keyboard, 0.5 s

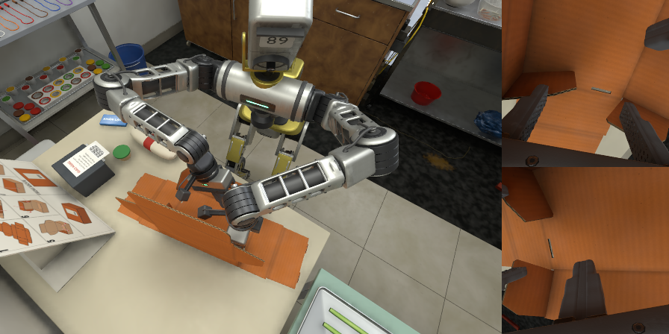R -56 653 264, 32 90 -29, -88 39 28, 0. L 1 639 187, 3 100 8, 31 -9 95, 77. Base. Camera 728, 3 86 51, 100 -3 0

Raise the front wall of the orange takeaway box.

R> d80 r11 w70 k15 e1 j9 L> z2
